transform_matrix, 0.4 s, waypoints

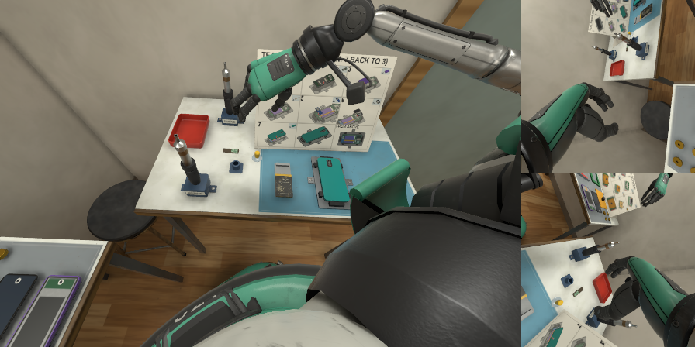R 403 -238 1037, 42 -3 -91, 13 99 3, 70, tips 15 4 124, 24 89 125, 6 89 125, -10 41 66, -22 39 59. L 457 310 1116, 41 10 -91, -24 97 -1, 32, tips 15 -23 124, 24 -70 125, 6 -71 125, -10 -40 66, -21 -39 59. Base. Head -32 51. Camera 105 -41 1310, 45 -33 -83, -53 -85 5
right matrix: -0.897 0.128 0.422 0.403 0.129 0.991 -0.027 -0.238 -0.422 0.030 -0.906 1.037; gripper: 0.070; thumb: 0.015 0.004 0.124; index: 0.024 0.089 0.125; middle: 0.006 0.089 0.125; ring: -0.010 0.041 0.066; little: -0.022 0.039 0.059
left matrix: -0.880 -0.239 0.411 0.457 -0.219 0.971 0.095 0.310 -0.422 -0.006 -0.906 1.116; gripper: 0.032; thumb: 0.015 -0.023 0.124; index: 0.024 -0.070 0.125; middle: 0.006 -0.071 0.125; ring: -0.010 -0.040 0.066; little: -0.021 -0.039 0.059
base: 0.000 0.000 0.000
head: -0.557 0.891

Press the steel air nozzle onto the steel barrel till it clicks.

right matrix: -0.899 0.129 0.418 0.404 0.128 0.991 -0.031 -0.240 -0.419 0.026 -0.908 1.037; index: 0.023 0.089 0.125; middle: 0.006 0.090 0.125; little: -0.021 0.039 0.059
left matrix: -0.880 -0.239 0.411 0.458 -0.219 0.971 0.096 0.311 -0.422 -0.006 -0.907 1.115; gripper: 0.033; index: 0.024 -0.071 0.125; ring: -0.010 -0.041 0.065
